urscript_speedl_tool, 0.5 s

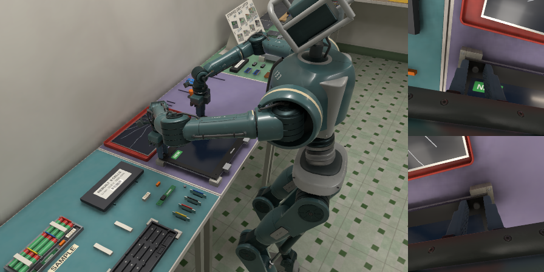R -21 891 1355, 1 100 1, 47 -1 88, 26. L -172 890 1074, 0 100 0, 47 0 88, 26. Base. Camera 937, 0 60 80, 100 1 0

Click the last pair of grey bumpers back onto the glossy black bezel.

speedl(in_tool([-0.020, 0.007, -0.053, 0.00, 0.00, 0.00]), a=5) # right
rq_move(194) # right
speedl(in_tool([-0.022, -0.013, -0.053, 0.00, 0.00, 0.00]), a=5) # left
rq_move(196) # left
set_base([0.000, 0.000, 0.000])
